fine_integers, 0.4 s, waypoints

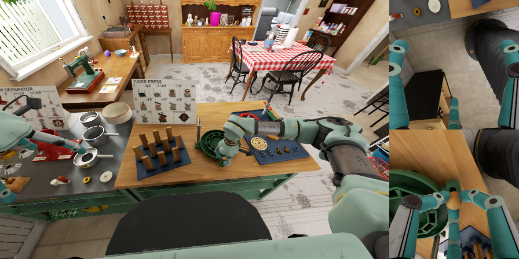R 429 -169 81, 1 0 -100, -50 87 -1, 16, tips 0 -16 145, 14 9 145, -13 8 145. L 295 380 365, 0 0 -100, 36 -93 0, 142, tips 0 82 147, 71 -41 147, -71 -41 147. Base. Head -4 47. Camera 105 16 665, 68 -6 -73, -8 -100 2
42867,-16934,8084,-8108,30307,-79,1639,0,-1623,14502,1445,858,14504,-1339,792,14480,29477,38024,36490,-30866,-5667,19,14210,0,8201,14657,7110,-4105,14653,-7108,-4105,14653,0,0,0,-774,8229

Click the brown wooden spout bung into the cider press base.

43075,-17095,6088,-8270,30387,-183,1613,0,1077,12803,-1553,-1040,12108,1577,-1185,11984,29470,37999,36497,-30876,-5667,20,14210,0,8202,14656,7110,-4105,14653,-7108,-4105,14653,-6,20,5,-769,8229
